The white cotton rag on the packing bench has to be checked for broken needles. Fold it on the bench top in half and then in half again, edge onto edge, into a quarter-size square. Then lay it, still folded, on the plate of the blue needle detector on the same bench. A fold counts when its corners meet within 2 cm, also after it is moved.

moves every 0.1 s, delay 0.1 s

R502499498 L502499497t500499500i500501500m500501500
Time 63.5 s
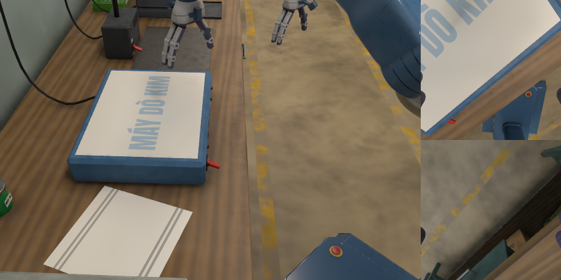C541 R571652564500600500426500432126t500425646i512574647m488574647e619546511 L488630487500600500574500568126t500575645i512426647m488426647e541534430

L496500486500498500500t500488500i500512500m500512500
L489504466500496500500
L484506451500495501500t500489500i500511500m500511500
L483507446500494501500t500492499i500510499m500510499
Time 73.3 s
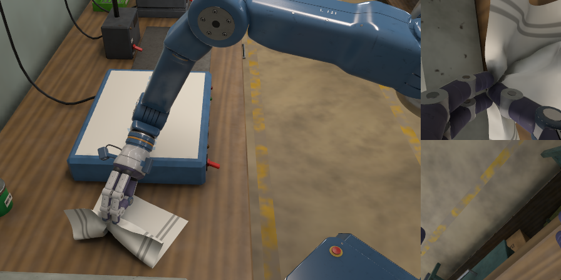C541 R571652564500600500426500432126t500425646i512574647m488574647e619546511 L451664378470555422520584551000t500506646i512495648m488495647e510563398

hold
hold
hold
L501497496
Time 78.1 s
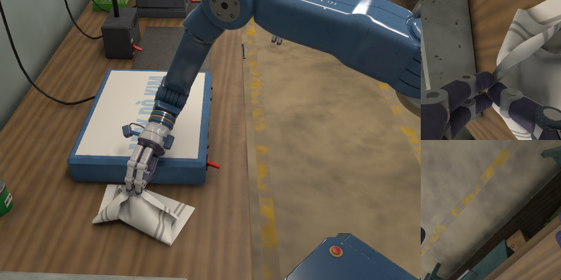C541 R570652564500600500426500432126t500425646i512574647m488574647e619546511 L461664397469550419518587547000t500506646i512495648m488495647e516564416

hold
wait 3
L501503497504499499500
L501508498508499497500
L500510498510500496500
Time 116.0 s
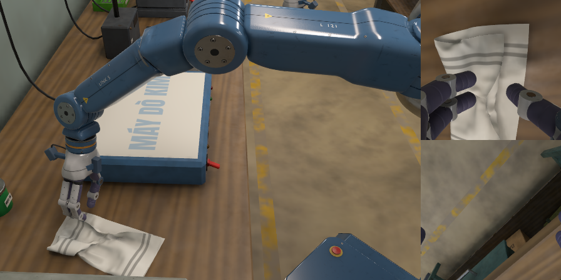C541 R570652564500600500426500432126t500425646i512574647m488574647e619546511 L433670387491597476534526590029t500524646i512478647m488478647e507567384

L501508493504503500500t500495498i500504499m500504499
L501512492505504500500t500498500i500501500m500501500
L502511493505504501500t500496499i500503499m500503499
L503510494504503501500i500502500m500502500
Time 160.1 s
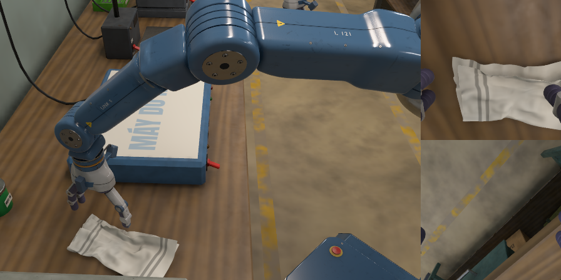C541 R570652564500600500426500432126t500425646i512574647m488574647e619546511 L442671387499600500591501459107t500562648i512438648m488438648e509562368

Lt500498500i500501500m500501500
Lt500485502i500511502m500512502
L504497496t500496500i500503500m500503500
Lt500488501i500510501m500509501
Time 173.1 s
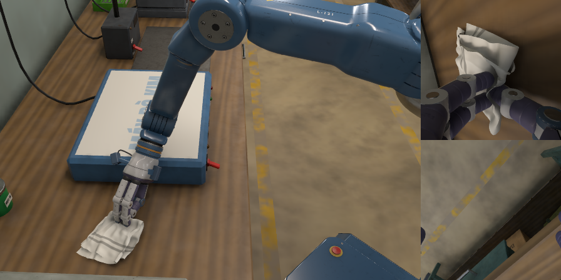C541 R570652564500600500426500432126t500425646i512574647m488574647e619546511 L454680388468570437531571563000t500507646i512495647m488495647e510567402

L503499498t500504499i500495499m500495499
Lt500509500i500490499m500490500
Lt500509500i500490499m500490500
hold
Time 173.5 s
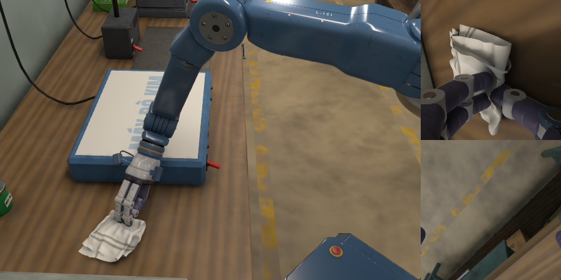C541 R570652564500600500426500432126t500425646i512574647m488574647e619546511 L455681389468570437531571563001t500510645i512492646m488492646e511568403

hold
Lm500499500
L502497497t500504500i500496500m500496500
L503493499t500505500m500497500
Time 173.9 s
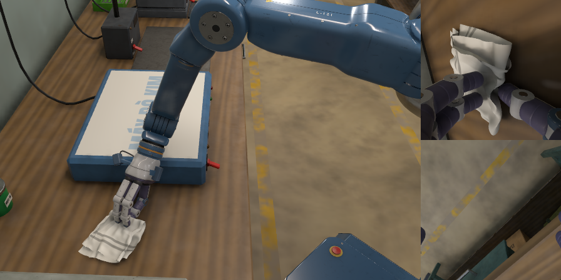C541 R570652564500600500426500432126t500425646i512574647m488574647e619546511 L455681389468570437531571563014t500516645i512485646m488485647e511568403

L505488503t500506500m500496500
L506484506t500503500m500498500
L507484507t500501500
L505488504t500499500
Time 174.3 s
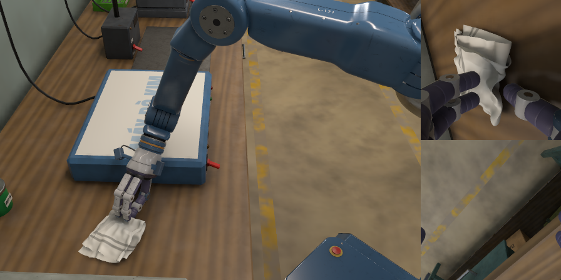C541 R570652564500600500426500432126t500425646i512574647m488574647e619546511 L456677392468570437532571563023t500521645i512481646m488481647e512563404

hold
hold
hold
hold
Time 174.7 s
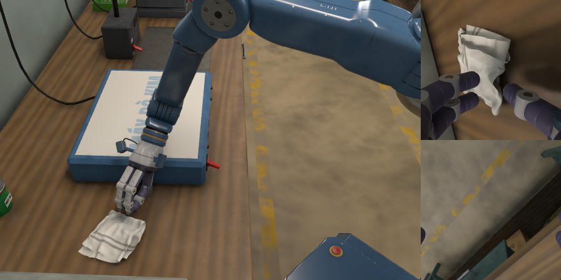C541 R570652564500600500426500432126t500425646i512574647m488574647e619546511 L457675393468570437531571563023t500520645i512481646m488481647e512562404

L501503494t500501500i500498500m500499500
L499508490
L498509487
L497506487m500499500
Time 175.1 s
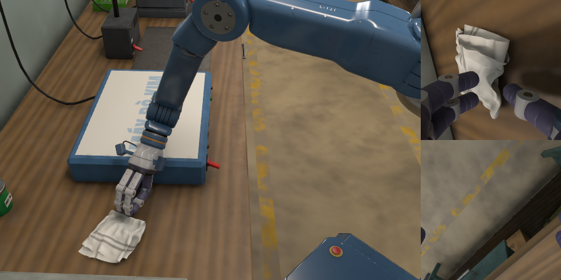C541 R571652564500600500426500432126t500425646i512574647m488574647e619546511 L456677392468570437531571563024t500521645i512480646m488480647e511564404

L497502487
L497500487
L499498490
hold
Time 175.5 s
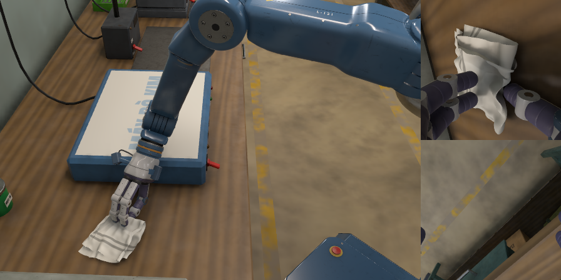C541 R570652564500600500426500432126t500425646i512574647m488574647e619546511 L454680388468570437531571563025t500521645i512479646m488480647e510567401

hold
Lt500495500i500504500m500505500
hold
Li500504500m500505500
Lt500495500i500504500m500505500
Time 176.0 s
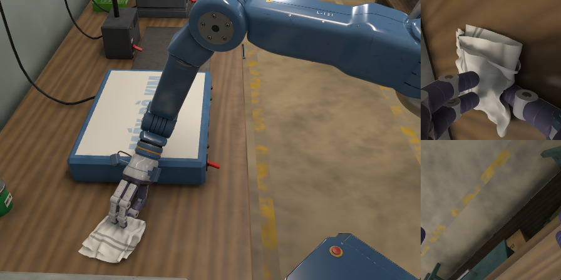C541 R570652564500600500426500432126t500425646i512574647m488574647e619546511 L454680388468570437531571563018t500517645i512482646m488483647e510567401

Lt500495500i500504500m500505500
Lt500495500i500504500m500505500
Lt500495500i500504500m500506500
Lt500495500i500504500m500506500
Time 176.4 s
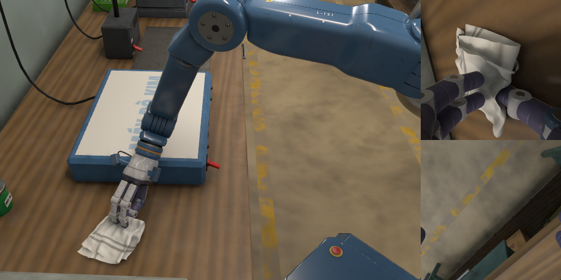C541 R570652564500600500426500432126t500425646i512574647m488574647e619546511 L454680388468570437531571563009t500513645i512486646m488488647e510567401

Lt500495500i500504500m500506500
Lt500495500i500505500m500506500
Lt500495500i500505500m500506500
Lt500495500i500505500m500506499
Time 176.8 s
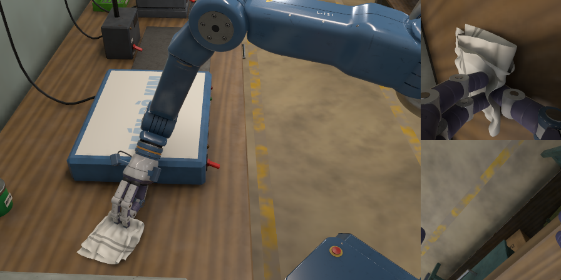C541 R570652564500600500426500432126t500425646i512574647m488574647e619546511 L454680388468570437531571563000t500507646i512491646m488494647e510567401

Lt500494500i500505500m500506499
Lt500498499i500505500m500504498
Li500506499
Lt500494498i500503499m500506498
Lt500490497i500504498m500508497
Lt500490496
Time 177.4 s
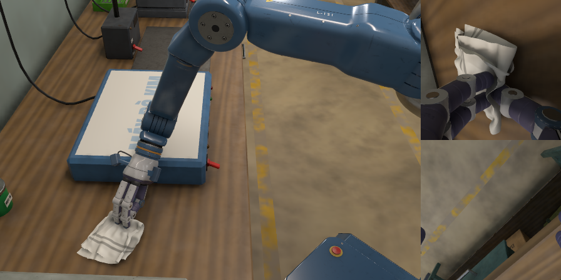C541 R570652564500600500426500432126t500425646i512574647m488574647e619546511 L454680388468570437531571563000t500506647i512494648m488494649e510567401

hold
Li500505497
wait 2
L503498498506500497500
L505499500513500494500
L505499500516499492500
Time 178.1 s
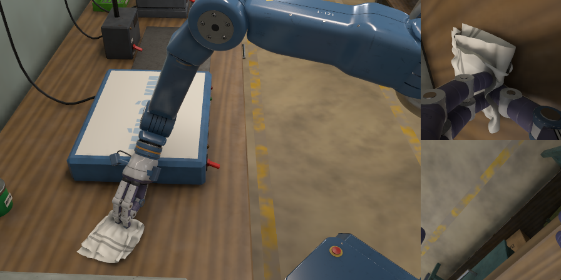C541 R570652564500600500426500432126t500425646i512574647m488574647e619546511 L454680389471577444535563569000t500506647i512493647m488494649e510564397

L504498498516499492500
L504498498516500492500
L504498498515500492500
L504498498515500492500
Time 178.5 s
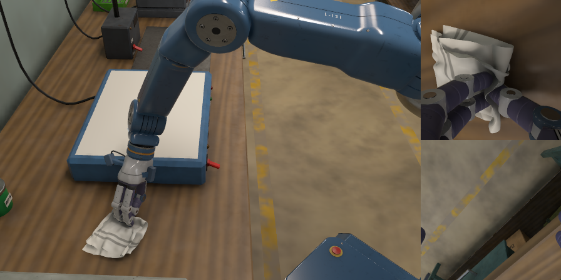C541 R570652564500600500426500432126t500425646i512574647m488574647e619546511 L455681390480590461540544580000t500506647i512493647m488494649e509560388

L504498497516500492500
L505499496516500492500
L505498496516500492500
L505498498515500492500
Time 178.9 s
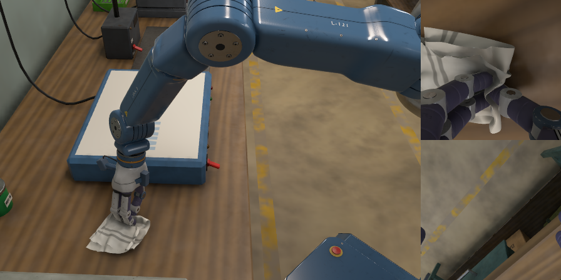C541 R570652564500600500426500432126t500425646i512574647m488574647e619546511 L456682391492599486545516588000t500506647i512493647m488494649e509560373

L505498499514500493500
L504498498509500495500
L504497496
hold
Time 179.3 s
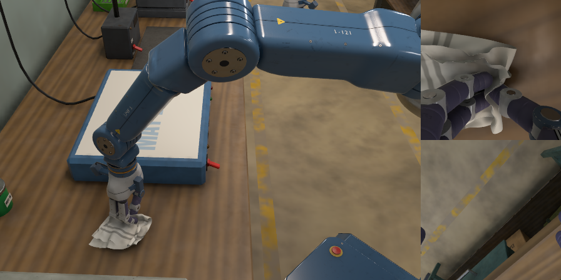C541 R571652564500600500426500432126t500425646i512574647m488574647e619546511 L456682393500600500545500589000t500506647i512493647m488494648e509562369

hold
hold
L504496496i500505498
L505495497t500497498i500500499m500503498
L505495498t500508499i500492500m500492499
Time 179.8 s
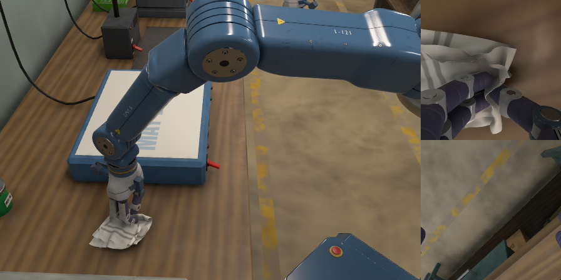C541 R571652564500600500426500432126t500425646i512574647m488574647e619546511 L456682393500600500545500589000t500506647i512493647m488494648e509562369

L505494498t500515499i500486500m500486498
L505493498t500517499i500486500m500484499
L506491498t500511499m500489499
L505489497
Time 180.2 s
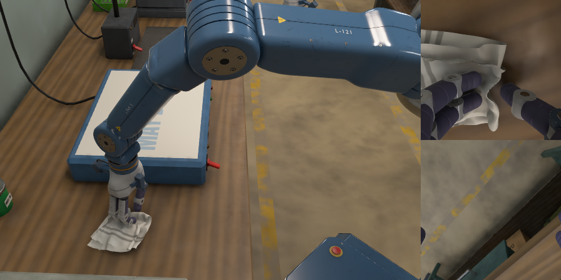C541 R570652564500600500426500432126t500425646i512574647m488574647e619546511 L457681394500600500545500589022t500520646i512481647m488482647e509561368

L504486497t500501500
L502484497
L499482497
L496482496
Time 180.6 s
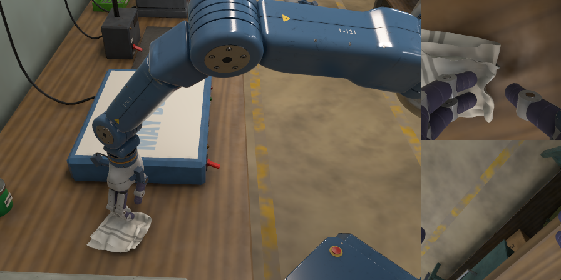C541 R570652564500600500426500432126t500425646i512574647m488574647e619546511 L456676395500600500545500589027t500523645i512479647m488479646e510558366

L495483496
L498489495
hold
L504496495
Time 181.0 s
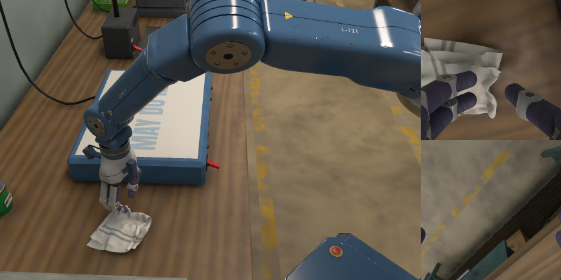C541 R570652564500600500426500432126t500425646i512574647m488574647e619546511 L454672395500600500545500589027t500523645i512478647m488479646e510557366

hold
L503497495500500500500t500506500i500494500m500494500
L496499494501506499500t500511500i500489500m500489500
L489500492502513499500
L486501492502517498500
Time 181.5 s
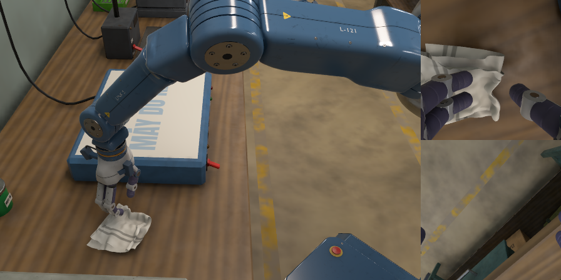C541 R571652564500600500426500432126t500425646i512574647m488574647e619546511 L451673395501600501551499586040t500529646i512472647m488472646e510558367

L486501493502517498500
L488502494502515498500
L491503494502513499500
L495506495501509500500
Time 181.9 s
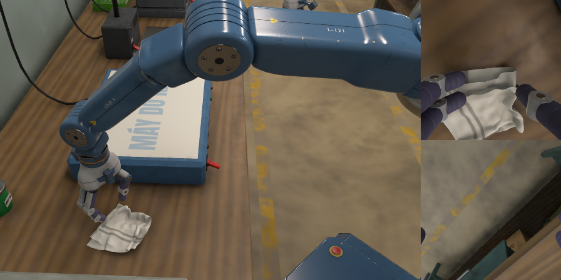C541 R570652564500600500426500432126t500425646i512574647m488574647e619546511 L444675393505600504569494572049t500533645i512468647m488468646e508564374

L499508496500505500500
L502508496
L504508496500500501500
L504507496
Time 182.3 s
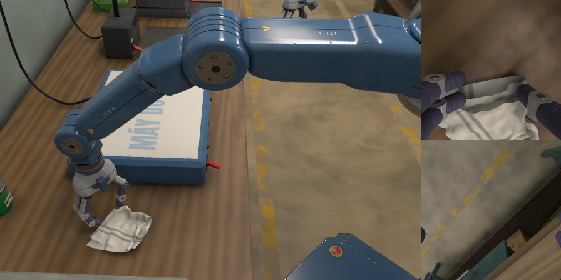C541 R570652564500600500426500432126t500425646i512574647m488574647e619546511 L443679393506600505574493566049t500533645i512468647m488468646e507571379

L505506496499499501500t500502500i500498500m500498500
L505504497496498504500
L506502498493497507500t500504500i500496500m500496500
L506500498i500495500m500495501
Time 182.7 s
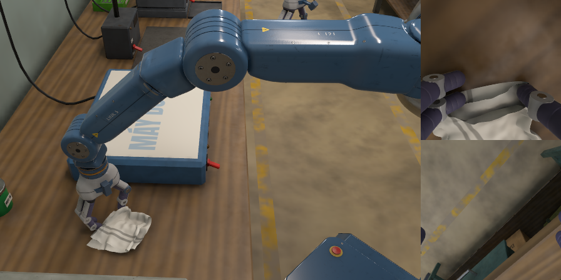C541 R571652564500600500426500432126t500425646i512574647m488574647e619546511 L443683394501600502574498568051t500535645i512467646m488467646e507573380

L505499498498498502500t500505500i500493500m500494501
Lt500505500i500496500
L504499497t500508500i500496500m500495500
L505499497499498500500t500508501m500495500
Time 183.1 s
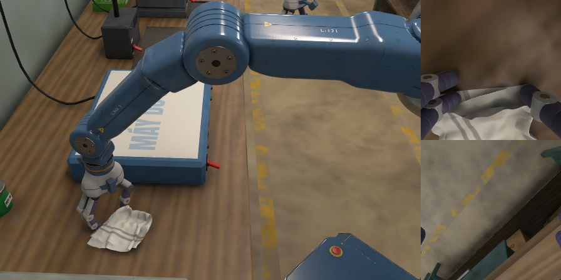C541 R571652564500600500426500432126t500425646i512574647m488574647e619546511 L444683395498600499573502569059t500538645i512461647m488463647e507570380

L505499498t500509501i500496500m500493500
Lt500509501i500497500m500493500
L505499497m500494500
L504499496499498500500
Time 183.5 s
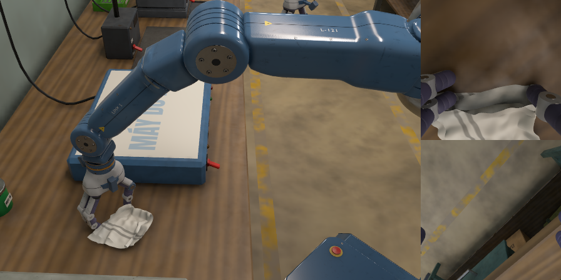C541 R571652564500600500426500432126t500425646i512574647m488574647e619546511 L444683395499600499572501570072t500546646i512458647m488456647e507569380

Lt500502500i500501500m500499500
L503496496t500493500i500506500m500506500
L504492496499500501500t500484498i500512499m500512499
L503485496t500477497i500516498m500517498
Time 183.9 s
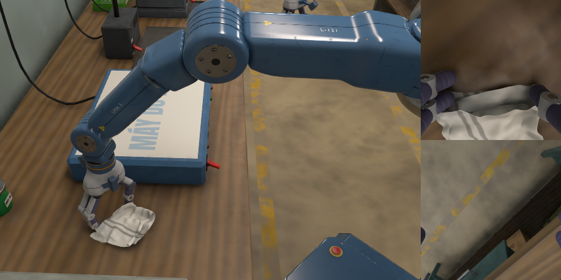C541 R570652564500600500426500432126t500425646i512574647m488574647e619546511 L444682396499600499571501570064t500541646i512462646m488460647e507569380

L503480495t500483497m500514498
L504478495t500490499i500509499m500510499
L505479495500498500500t500499502i500502502m500503502
L511483495500491499500i500501502m500502502
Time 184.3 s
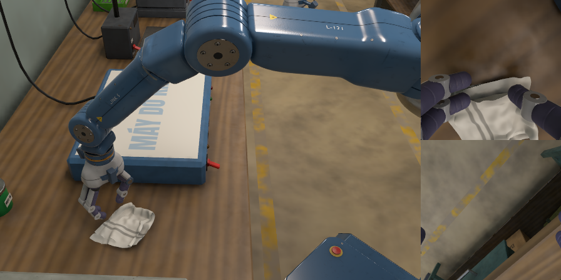C541 R571652564500600500426500432126t500425646i512574647m488574647e619546511 L444676396498600499571502570034t500525643i512474645m488473645e508564377

L517488494500484499500t500500501i500499501m500500501
L520490494500481500500t500491498i500507499m500507499
L519491495500481500500t500497499i500503499m500503499
L514493495499488499500t500502501i500500501m500501500
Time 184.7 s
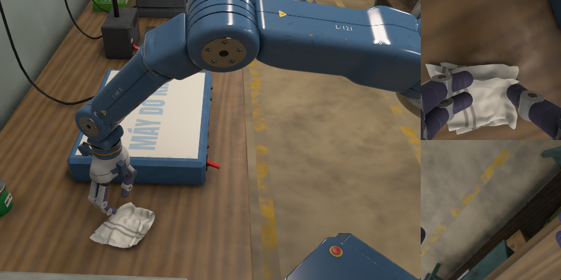C541 R570652564500600500426500432126t500425646i512574647m488574647e619546511 L450672396499600500555501584029t500522644i512476646m488476646e509559370

L508495495499495499500m500498501
Li500498501
hold
L503497493500499500500t500499500i500501500m500501500
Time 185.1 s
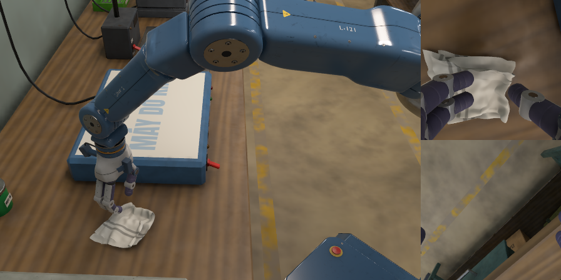C541 R570652564500600500426500432126t500425646i512574647m488574647e619546511 L451672396500600500548500588034t500526646i512475647m488475647e510557368

L497498486501498500500t500495499i500504499m500504499
L490500479502496499500t500499500i500501500m500501500
L486502475502495498500t500495499i500505499m500504499
L486502476502495499500t500501500i500499500m500500501
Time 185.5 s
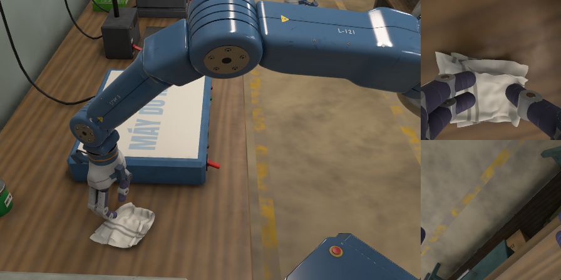C541 R571652564500600500426500432126t500425646i512574647m488574647e619546511 L448673391501600502545498589029t500523645i512477647m488477646e509560367

L488503480502496499500i500499500
L493504485502497500500m500499500
L498507490501498500500i500499500
L501509493
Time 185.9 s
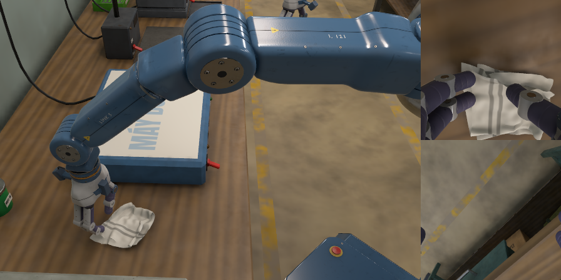C541 R570652564500600500426500432126t500425646i512574647m488574647e619546511 L442676385502600506541494591030t500524645i512477646m488477647e508567369

L503510495
L504509496
L504507496
L504504496499499501500
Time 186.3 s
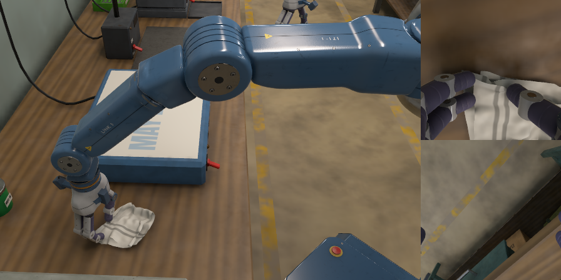C541 R570652564500600500426500432126t500425646i512574647m488574647e619546511 L441681384503600506540493591030t500524645i512477646m488477646e507572372

L505502497495499502500
L505500497492499504500
L504499497494499503500
Lm500499501
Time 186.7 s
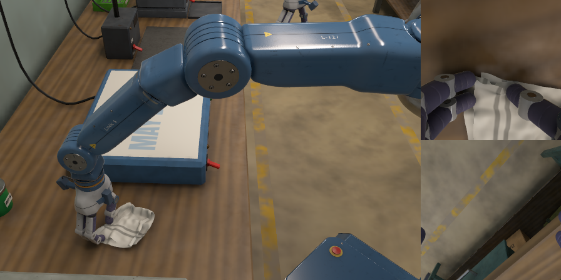C541 R571652564500600500426500432126t500425646i512574647m488574647e619546511 L441683384499600500540501592029t500524645i512477646m488478646e507572375

Lt500501501
hold
Lt500492498i500507498m500507498
L504499495t500482494i500514496m500514496
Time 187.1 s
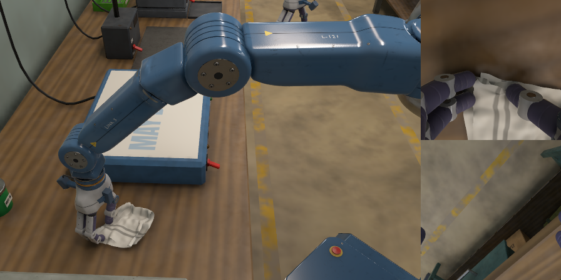C541 R571652564500600500426500432126t500425646i512574647m488574647e619546511 L441683384499600499540501592029t500523645i512477646m488477647e507572375

Lt500476490i500519493m500519493
Lt500484494i500514496m500514496
Lt500496499i500506499m500506499
L504495496499500501500t500502503i500501502m500501501
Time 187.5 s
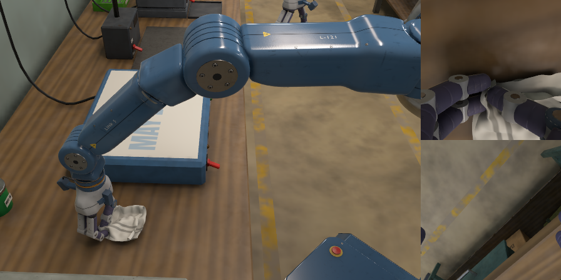C541 R570652564500600500426500432126t500425646i512574647m488574647e619546511 L441684384499600499540501592000t500505639i512492642m488491642e507572375

Lt500504503i500498502m500499501
Lt500509504i500493503m500494502
Lt500512504i500490503m500491503
Lt500511504m500491503
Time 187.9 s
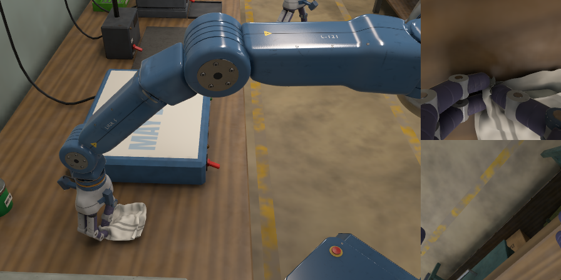C541 R570652564500600500426500432126t500425646i512574647m488574647e619546511 L441684384498600499540502592004t500510642i512489645m488489644e507572375

Lt500510504i500494502
Lt500508503i500497501m500496501
Lt500501501i500502500m500502500
Lt500494498i500506498m500506498
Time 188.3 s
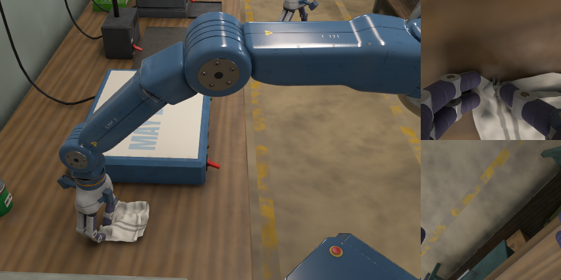C541 R571652564500600500426500432126t500425646i512574647m488574647e619546511 L441683384498600499540502592019t500518645i512482647m488482647e507572375

Lt500489496i500510497m500510497
Lt500489496i500509497m500509497
Lt500486494i500512496m500512496
Lt500490496
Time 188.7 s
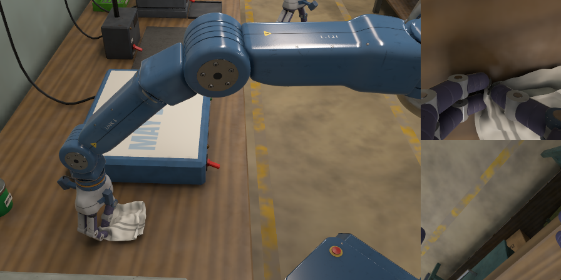C541 R570652564500600500426500432126t500425646i512574647m488574647e619546511 L441684384498600499540502592000t500507641i512491644m488491644e507572375

Lt500496499i500504499m500505499
Lt500500501i500501500m500502500
L504495496t500502502i500499501m500501501
L504492496t500503502i500498501m500500501
L504487496t500503502i500498502m500499501
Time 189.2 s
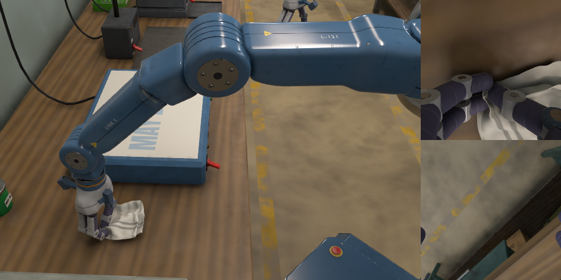C541 R570652564500600500426500432126t500425646i512574647m488574647e619546511 L441683384498600499540502592000t500506642i512493644m488492645e507572375

L505481496t500503502i500498502
L505479495i500498501m500498500
L505479495t500504501i500496501m500496501
L508481500499501499500t500512501i500488501m500488501
